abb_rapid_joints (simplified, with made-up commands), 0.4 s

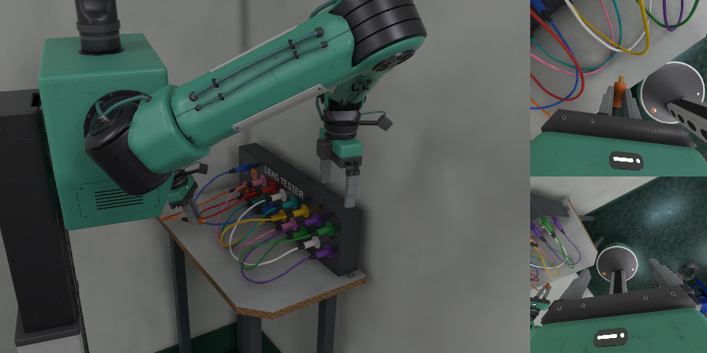R joints 124 26 -128 116 -69 59 -106, 489 -109 1220, 0 0 -100, 0 -100 0, 110. L joints -39 11 24 130 33 -77 -44, 273 387 925, 34 -11 -93, -53 -84 -10, 19. Torso joints 858. Base. Camera 21 -1059 1738, 28 86 -42, 95 -31 0
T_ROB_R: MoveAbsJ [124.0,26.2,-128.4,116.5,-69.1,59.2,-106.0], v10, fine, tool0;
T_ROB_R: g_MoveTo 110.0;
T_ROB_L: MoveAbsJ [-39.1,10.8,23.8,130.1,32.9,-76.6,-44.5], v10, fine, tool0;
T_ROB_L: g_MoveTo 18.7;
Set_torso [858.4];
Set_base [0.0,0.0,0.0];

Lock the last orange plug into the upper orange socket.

T_ROB_L: MoveAbsJ [-33.9,16.4,38.5,123.4,41.7,-82.6,-36.5], v400, fine, tool0;
T_ROB_L: g_MoveTo 0.0;
Set_base [0.1,0.0,0.0];
